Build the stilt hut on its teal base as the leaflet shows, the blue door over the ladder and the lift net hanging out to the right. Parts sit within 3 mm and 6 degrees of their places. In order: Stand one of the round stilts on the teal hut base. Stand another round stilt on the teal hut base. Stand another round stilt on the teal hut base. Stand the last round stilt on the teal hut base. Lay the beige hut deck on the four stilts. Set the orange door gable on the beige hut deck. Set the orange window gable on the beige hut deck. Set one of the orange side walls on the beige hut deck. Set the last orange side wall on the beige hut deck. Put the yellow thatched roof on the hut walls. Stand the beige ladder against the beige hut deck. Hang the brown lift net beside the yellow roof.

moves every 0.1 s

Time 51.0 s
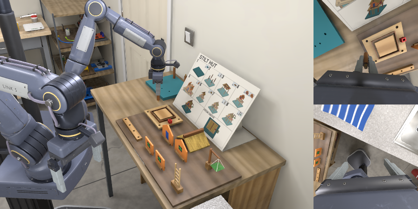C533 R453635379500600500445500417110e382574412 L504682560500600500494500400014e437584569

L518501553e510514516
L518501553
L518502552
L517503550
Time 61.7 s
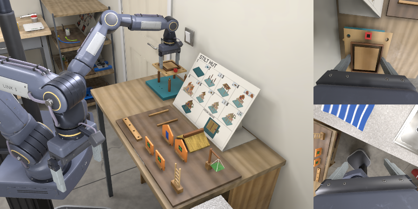C533 R453635379500600500445500417110e382574412 L520671614500600500411500454088e446601585

L515513529
L508517516
L503514506
L500507501
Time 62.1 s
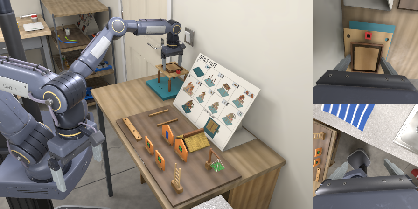C533 R453635379500600500445500417110e382574412 L523678620500600500411500454088e452610588

hold
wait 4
L499498498
hold
hold
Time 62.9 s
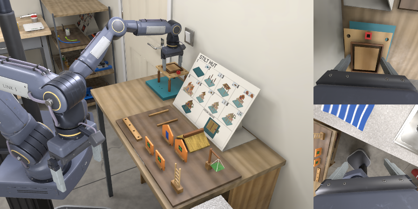C533 R453635379500600500445500417110e382574412 L523678620500600501411500454088e452610588

hold
L499501499
L499504499500500499500
L499505499
L499504500
